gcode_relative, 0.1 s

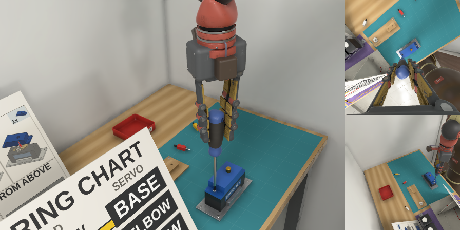R 490 77 218, -1 0 -100, -60 -80 1, 32. Camera 238 565 613, 49 -68 -55, -83 -56 -5

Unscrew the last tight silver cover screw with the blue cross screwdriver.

G91 G1 X0.2 Y-0.6 Z3.1 A0.3 B0.2 C-1.3 S22.5
